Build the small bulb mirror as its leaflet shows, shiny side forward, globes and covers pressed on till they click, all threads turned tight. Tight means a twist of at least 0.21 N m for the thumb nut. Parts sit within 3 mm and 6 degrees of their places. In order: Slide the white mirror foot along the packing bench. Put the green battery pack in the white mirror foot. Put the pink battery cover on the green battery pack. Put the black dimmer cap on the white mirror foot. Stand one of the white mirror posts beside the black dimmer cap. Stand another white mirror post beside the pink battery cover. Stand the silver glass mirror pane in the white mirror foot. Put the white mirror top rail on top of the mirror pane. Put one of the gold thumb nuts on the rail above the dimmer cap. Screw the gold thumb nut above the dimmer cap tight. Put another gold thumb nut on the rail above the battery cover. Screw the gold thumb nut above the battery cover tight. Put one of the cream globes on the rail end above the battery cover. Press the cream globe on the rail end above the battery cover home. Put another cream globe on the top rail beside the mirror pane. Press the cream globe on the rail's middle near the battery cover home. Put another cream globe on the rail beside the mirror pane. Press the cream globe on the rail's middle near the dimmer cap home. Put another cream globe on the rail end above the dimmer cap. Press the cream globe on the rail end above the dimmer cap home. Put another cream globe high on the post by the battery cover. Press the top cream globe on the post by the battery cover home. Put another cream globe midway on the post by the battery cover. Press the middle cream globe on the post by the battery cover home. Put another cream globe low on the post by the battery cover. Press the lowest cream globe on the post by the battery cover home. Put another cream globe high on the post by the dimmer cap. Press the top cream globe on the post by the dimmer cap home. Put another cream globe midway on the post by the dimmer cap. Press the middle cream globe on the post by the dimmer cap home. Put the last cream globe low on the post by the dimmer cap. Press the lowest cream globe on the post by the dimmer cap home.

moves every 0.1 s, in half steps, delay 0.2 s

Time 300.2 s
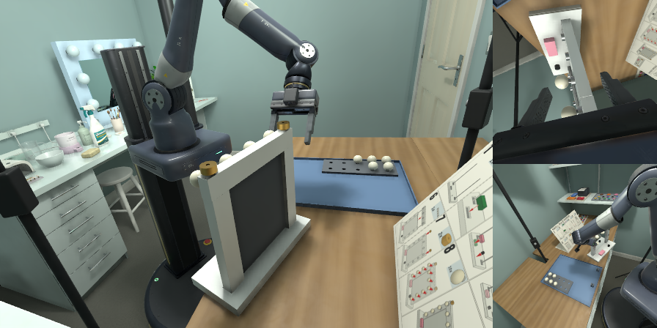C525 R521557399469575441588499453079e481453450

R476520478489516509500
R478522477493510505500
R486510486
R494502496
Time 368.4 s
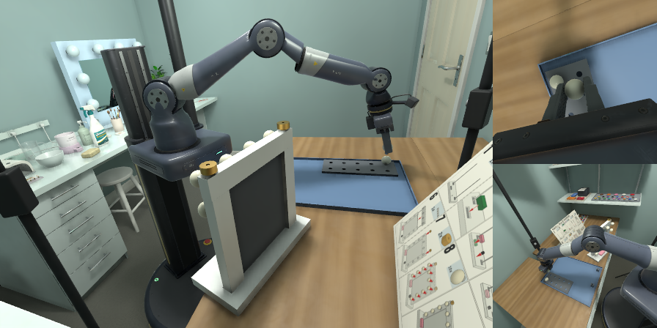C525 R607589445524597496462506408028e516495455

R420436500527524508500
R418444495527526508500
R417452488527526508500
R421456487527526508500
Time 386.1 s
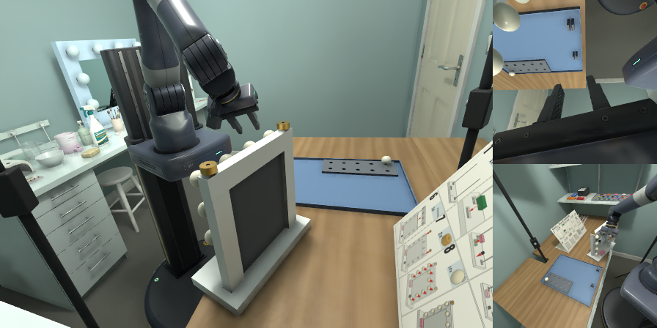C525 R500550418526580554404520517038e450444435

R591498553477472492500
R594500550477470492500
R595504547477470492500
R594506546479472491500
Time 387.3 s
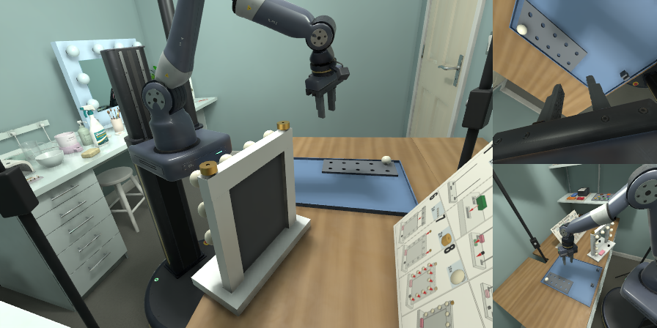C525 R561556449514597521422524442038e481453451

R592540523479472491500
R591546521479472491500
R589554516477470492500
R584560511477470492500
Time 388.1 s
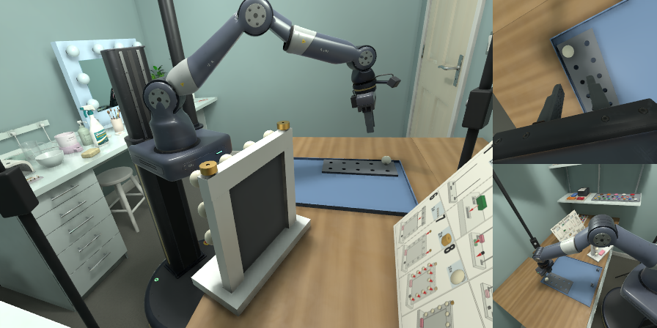C525 R601579458520598495457505410038e511482461

R535570486
R521554487
R510530492
R503512497499500498500
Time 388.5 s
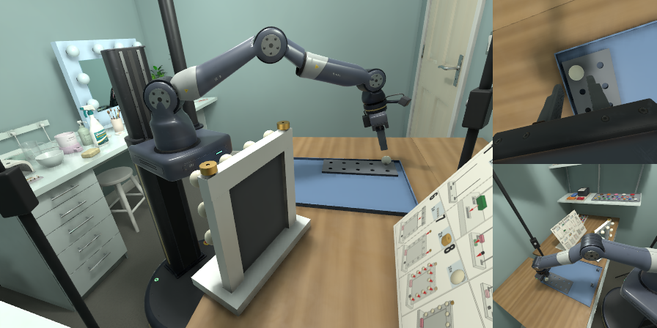C525 R611596456523597491466500406038e519502462

hold
hold
hold
hold
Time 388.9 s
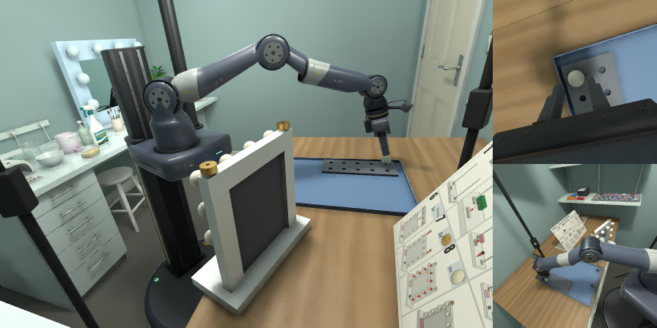C525 R612599456524597491466500406038e521507462

hold
R495496498
R493496499
hold
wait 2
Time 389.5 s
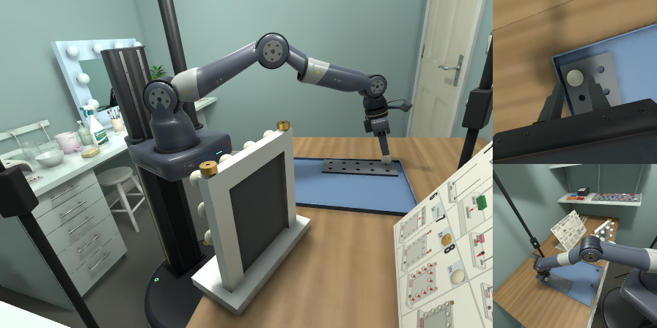C525 R611599455524597491466500406038e520506462

R503520497
R508540494
R509546496
R507536497
R503520497
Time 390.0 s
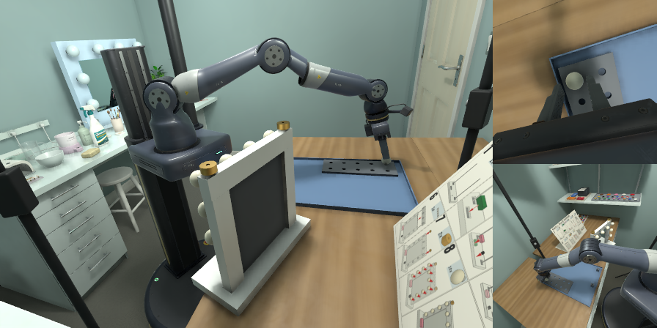C525 R613603455524597491466499406038e521511461

hold
hold
R496498502500500500462
hold
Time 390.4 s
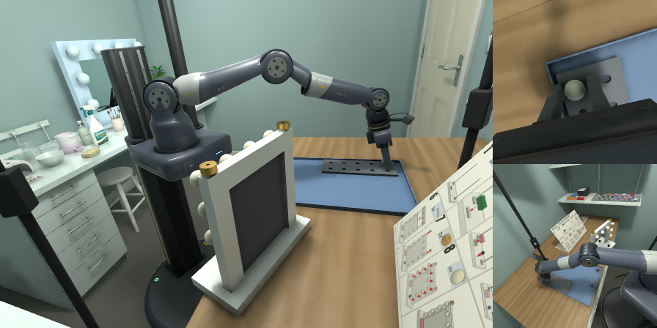C525 R614609454524597491466500406038e523517461

hold
hold
hold
hold
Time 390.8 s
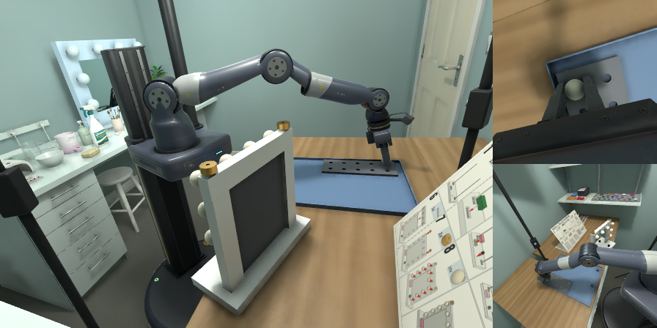C525 R614609454524597491466499406028e523517461

R497466499
R497436499
R497422497504502498500
R491422493506506500500
R478412483515512500500
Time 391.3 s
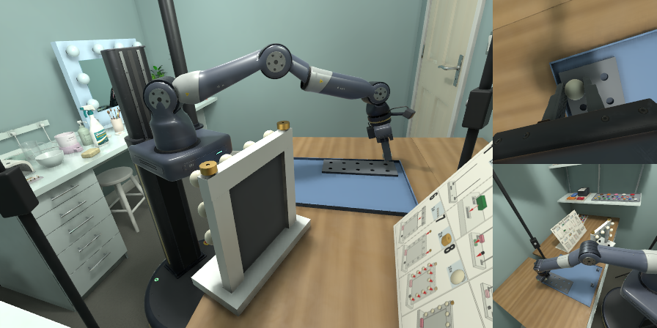C525 R614602454524597491466500406028e522511461

R465410473522518502500
R453410465526522500500
R444414464527524502500
R437418463528526504500
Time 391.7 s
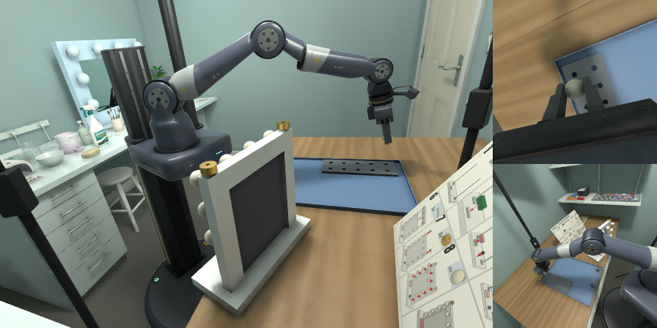C525 R610584451523597499458509410028e517496457

R434426465526526505500
R427434465526526505500
R425440466528524504500
R423446465528526504500
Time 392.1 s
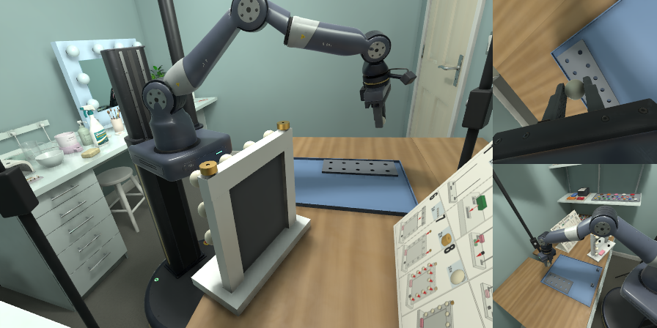C525 R597566443523596514441525423028e506478449

R423452465526526505500
R424456467525526503500
R423460465525528503500
R424466467523528504500
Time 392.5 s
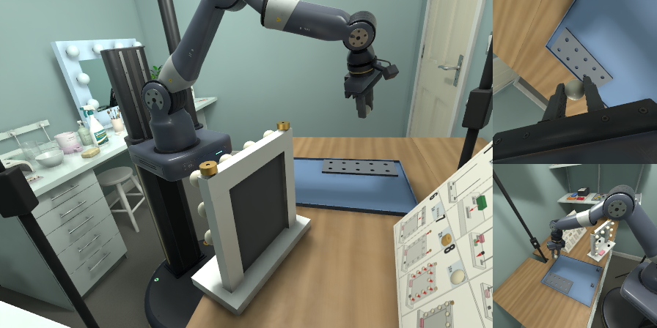C525 R581554435525593528427537443028e493465443

R424470468523528504500
R427474469523528504500
R429476469522528502500
R431480470522528502500
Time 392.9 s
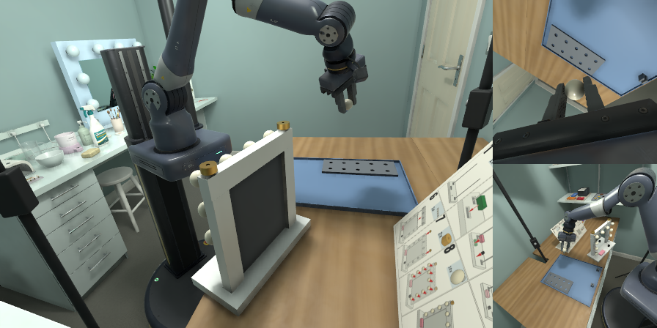C525 R565547427530587539416544468028e480456439

R431482470522528500500
R434484471522530500500
R437486472522530500500
R438490471522530500500
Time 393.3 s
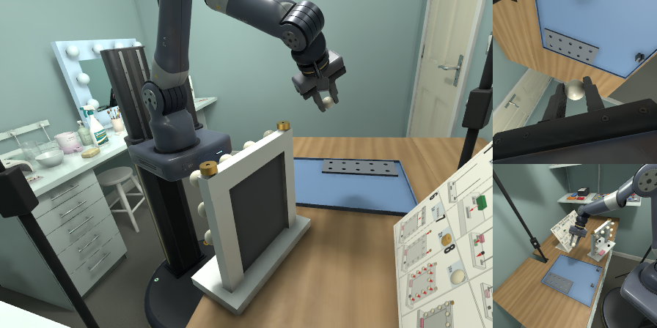C525 R550542420539580546412546495028e469450436

R438492471522530500500
R441492472519530499500
R441494472519530499500
R443496472521530498500
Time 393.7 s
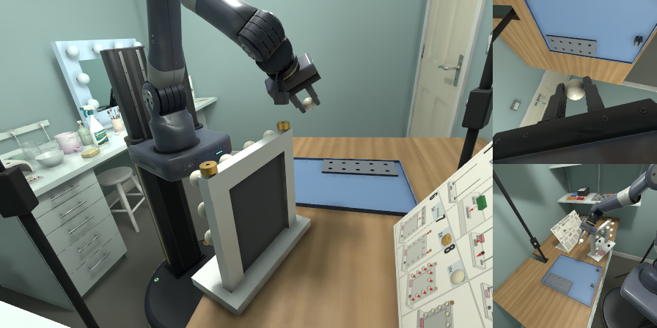C525 R537540414551572548414545523028e460447435

R446498473520530496500
R446498473518530497500
R448500474518530497500
R450502473518532497500
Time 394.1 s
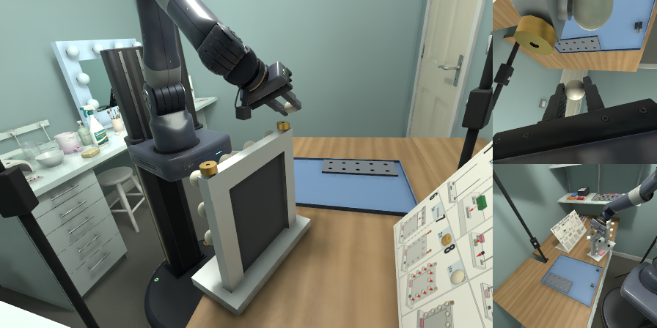C525 R525539407563564545423541549028e452445434

R450502473518532497500
R449504471517532495500
R449506471519530494500
R452506472519530494500
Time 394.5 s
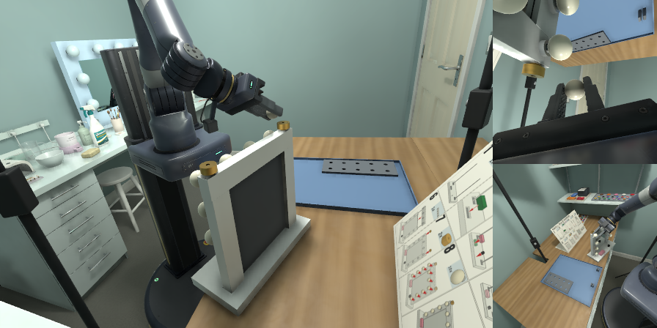C525 R514539401574556537439534572028e446444433

R454508471517532495500
R454510471517532495500
R454510471519530492500
R454512471519530492500
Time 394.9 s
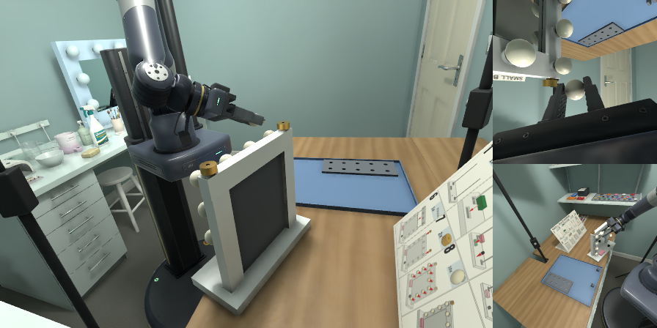C525 R503541394584548525460525588028e441445430

R453516470519530492500
R455516469517530493500
R455518469519532492500
R454520467518532491500
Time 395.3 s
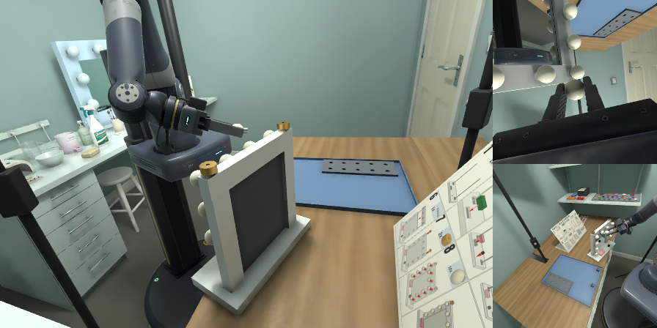C525 R493543388591541511483513598028e435447424

R454524467518530491500
R454528467518530491500
R455530464520530490500
R455534464519530488500
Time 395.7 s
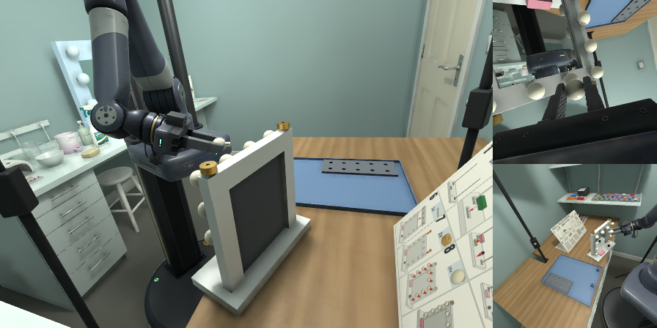C525 R483548380594534494507499600028e429450418

R456540462519530488500
R458548461519528488500
R462556459519528488500
R467568455519528488500
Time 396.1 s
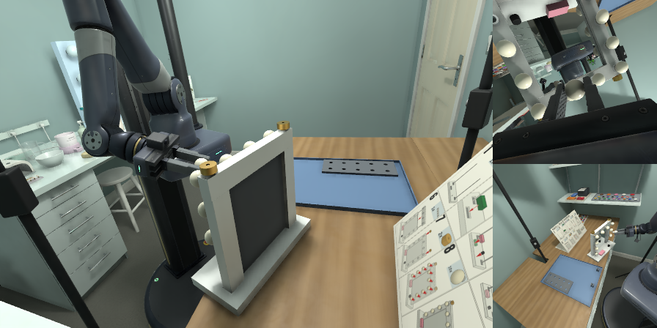C525 R473556372593528477528483594028e422457408

R475578454521528487500
R486588456521526487500
R501594461517520489500
R515592468513516490500
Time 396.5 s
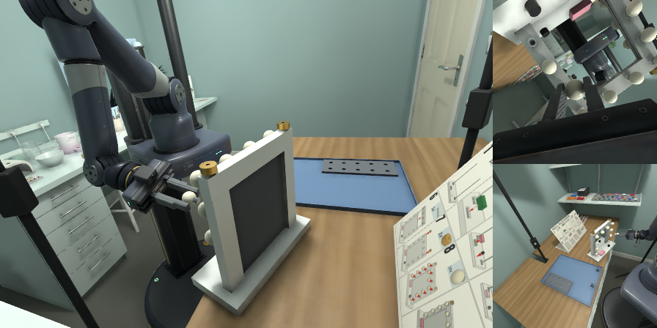C525 R466571362589524462545466583028e415473394

R524586473513512490500
R527570480510508494500
R523550488506506498500
R513526495
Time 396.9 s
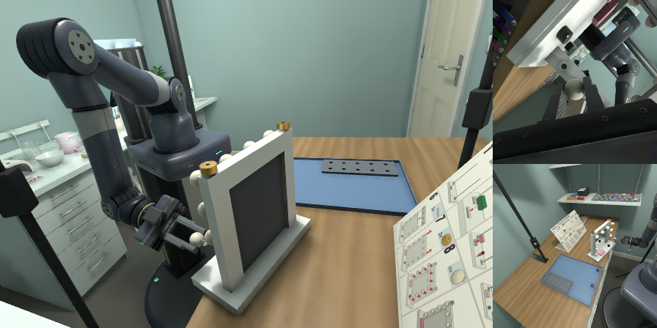C525 R468591354586521453551452572028e417494381

hold
hold
hold
hold
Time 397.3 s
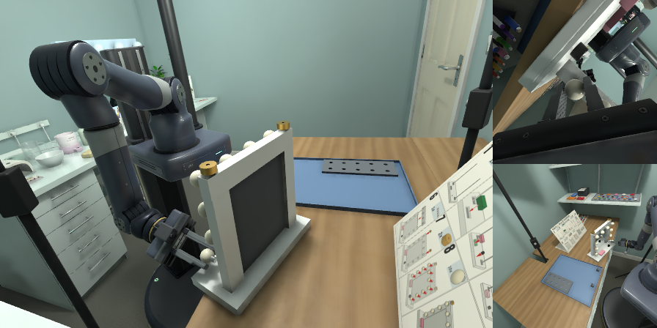C525 R471598353585522452552450569028e421501378

hold
R503500501
hold
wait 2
R501500502
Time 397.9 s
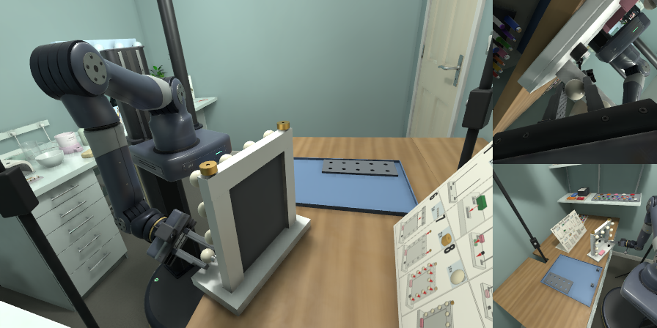C525 R471598353585522452552450569028e421501378

R503502501502500499500
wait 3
R511500491497504499500
R523498482
R524498484
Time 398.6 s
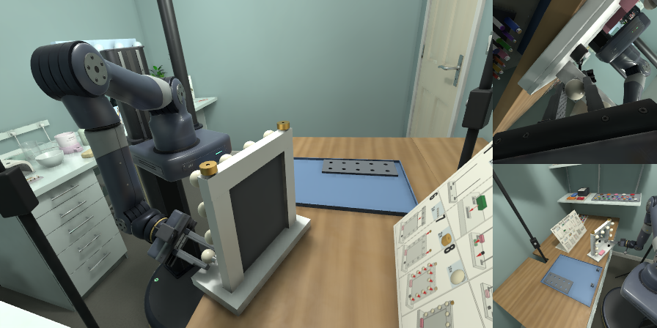C525 R472598353585522452552449569028e421501378

R513498490500502500500
R505500496
hold
hold
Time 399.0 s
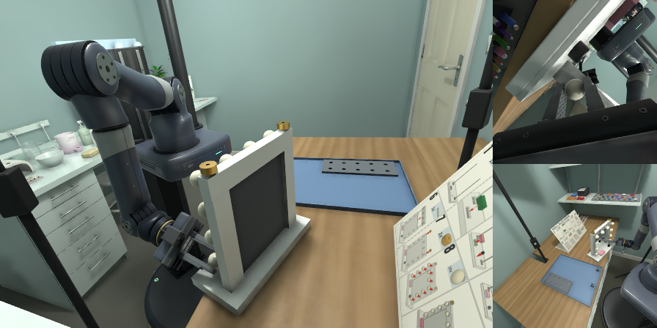C525 R476598349584521450553450568028e426501377

R504498498500500500508
R505500496
R504500498
hold
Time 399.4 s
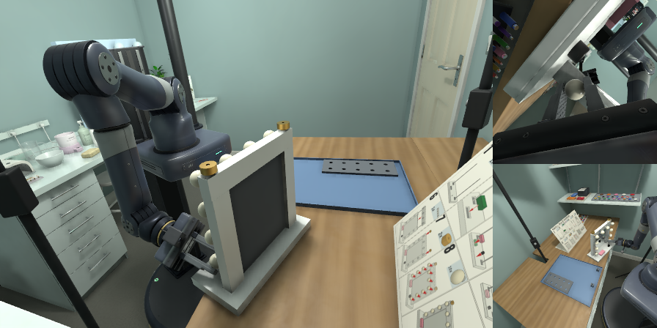C525 R477599349584521450553450568029e427501377

hold
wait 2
R500498500500500500515
hold
hold
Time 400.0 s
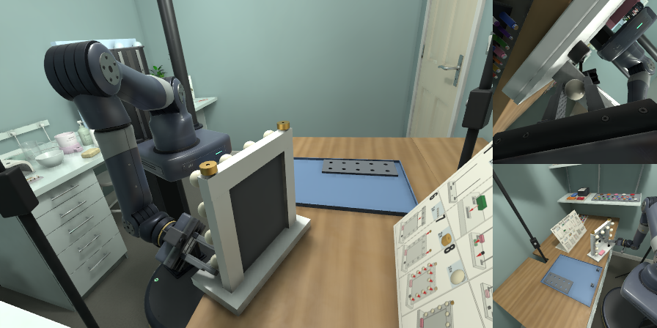C525 R477599349584521450553450568030e427502377

hold
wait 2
R485496511
R458488528498498501500
R448484532495490504500
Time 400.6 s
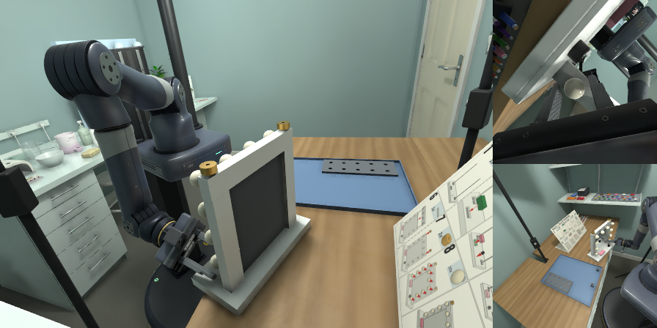C525 R477599349584521450553450568044e427501377

R465486521492478506500
R487490505488468507500
R494488496489466509500
R497488493487466510500
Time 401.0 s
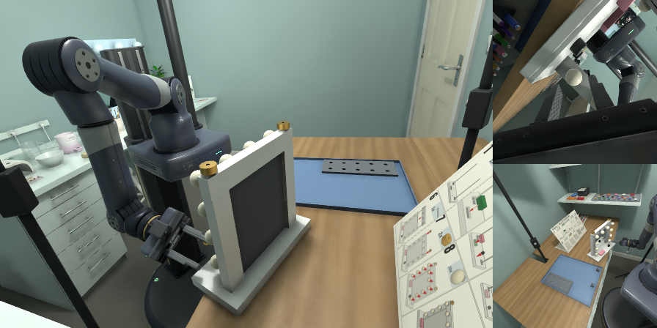C525 R468596354587521456549453574044e417499379

R501490491486466508500
R503490490486466508500
R503490490487466510500
R503490490489466509500
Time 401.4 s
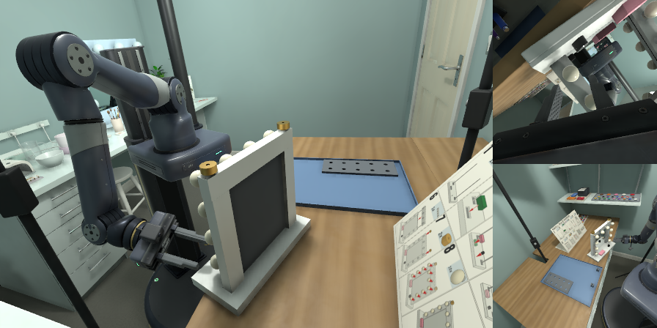C525 R468594352595524477530464588044e415496380

R503492490488466507500
R504494490486468508500
R504492490487468510500
R502492488487468510500
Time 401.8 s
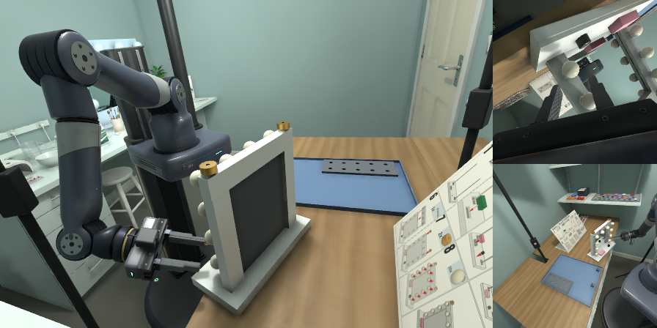C525 R468592350596529500507474596044e417496380

R502492488486466508500
R504494490488466507535
R504496490489468509500
R504496490487468510500
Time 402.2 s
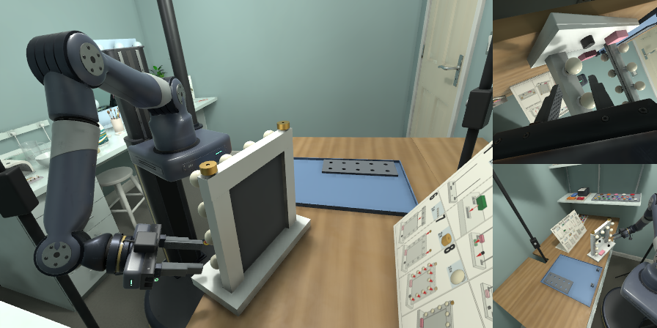C525 R469591347591536521484485597044e421497379

R504494488486466508500
R504494488486466508500
R504498488486466508500
R504498488486466508500
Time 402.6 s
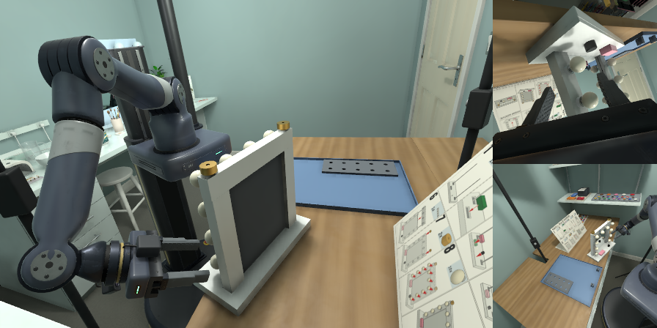C525 R470590344581544539460492591074e426500377

R506498489487468510500
R508502493489468509500
R508504494488466507500
R513512505488472507500
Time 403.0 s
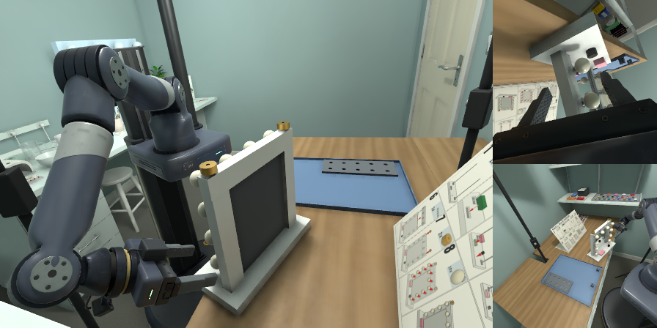C525 R471590341566554553439498579079e432504376

R519522520492482506500
R518522523494490502500
R510512513498496501500
R503504507
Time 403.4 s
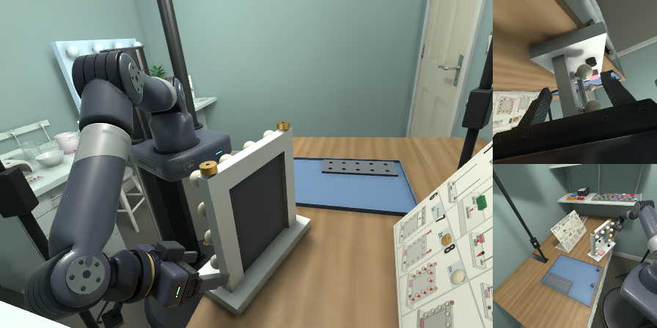C525 R474593342551562560424500565079e438507375

hold
hold
hold
R506508510
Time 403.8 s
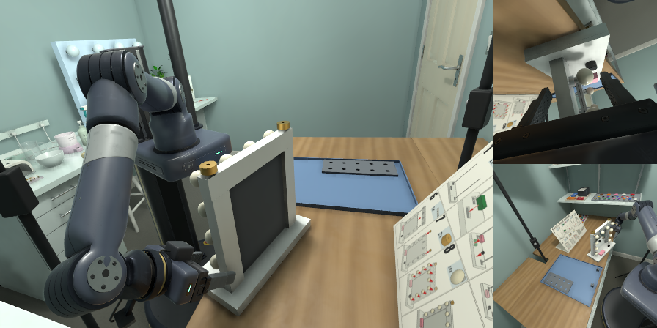C525 R475595344549562561423500563079e440507375

R515518520
R519522525497498499500
R518518523
R511510515
R502504506500500500472
